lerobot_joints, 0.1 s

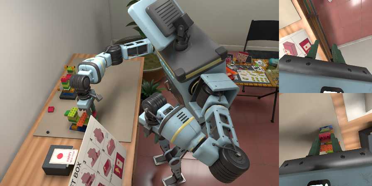R joints 110 -2 -80 52 91 -98 84, 564 30 145, -12 7 -99, 50 87 0, 30. L joints 121 71 -81 134 105 -101 98, 340 301 203, 0 0 -100, -56 83 0, 40. Torso joints 445. Base. Camera 564 789 963, -23 -69 -68, -95 31 1
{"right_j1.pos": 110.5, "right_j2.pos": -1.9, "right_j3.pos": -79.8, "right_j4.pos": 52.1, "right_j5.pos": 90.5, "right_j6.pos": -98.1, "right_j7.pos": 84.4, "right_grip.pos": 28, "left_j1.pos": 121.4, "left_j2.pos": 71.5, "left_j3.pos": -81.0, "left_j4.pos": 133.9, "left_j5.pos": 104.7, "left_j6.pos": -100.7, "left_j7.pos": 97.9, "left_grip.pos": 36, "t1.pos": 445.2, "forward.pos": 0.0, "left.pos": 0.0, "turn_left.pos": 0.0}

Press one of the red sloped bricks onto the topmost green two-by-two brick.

{"right_j1.pos": 110.0, "right_j2.pos": -1.8, "right_j3.pos": -79.9, "right_j4.pos": 52.1, "right_j5.pos": 90.2, "right_j6.pos": -97.7, "right_j7.pos": 84.2, "right_grip.pos": 18, "left_j1.pos": 121.3, "left_j2.pos": 71.5, "left_j3.pos": -81.1, "left_j4.pos": 133.9, "left_j5.pos": 104.7, "left_j6.pos": -100.7, "left_j7.pos": 97.9, "left_grip.pos": 36, "t1.pos": 445.2, "forward.pos": -0.1, "left.pos": -0.2, "turn_left.pos": 0.0}
